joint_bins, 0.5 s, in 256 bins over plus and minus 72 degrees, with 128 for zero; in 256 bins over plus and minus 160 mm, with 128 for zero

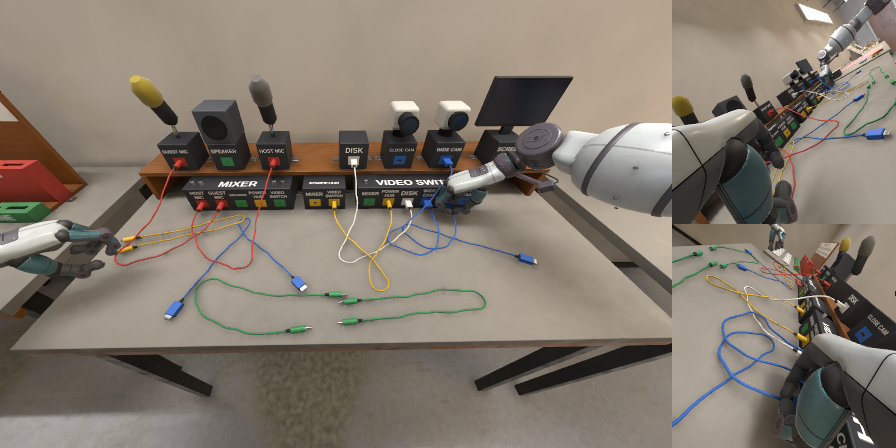R joints 124 64 -101 90 128 -56 -71, 753 -342 25, 7 6 -100, 16 98 7, 0, tips 24 46 134, 28 66 136, 9 54 87. L joints 123 104 -105 108 158 -45 -90, 550 510 67, 32 -39 -86, -54 68 -50, 9, tips 24 -37 133, 26 -79 136, 8 -54 93. Torso joints 327. Base. Head 0 45. Camera 247 0 479, 71 0 -71, 0 -100 0

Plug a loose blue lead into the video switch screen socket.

127 127 129 126 128 127 127 0 128 128 128 128 128 128 128 128 128 128 128 128 128 128 128 128 19 128 128 128 128 128 128 128 128 128 128 128 128 128 128 128
